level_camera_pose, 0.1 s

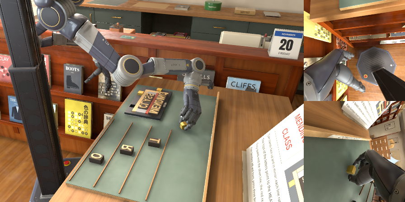R 148 613 862, -42 89 -17, 32 -2 -95, 18, tips 15 24 125, 15 70 125, 6 44 74, -10 40 66, -21 39 59. L -276 655 1254, -49 82 -29, -83 -54 -15, 96, tips 15 12 123, 21 -106 124, 4 -106 125, -13 -107 122, -28 -104 102. Base. Camera 645, 1 51 86, 100 -3 0
R537653465458589483532498405018t500500500i500500500m500500500r500500500l500500500 L431664563451582471417446485096t500500500i500500500m500500500r500500500l500500500 B500500500

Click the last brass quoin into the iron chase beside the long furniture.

R537654466458589484532498405018t500501500i500501500
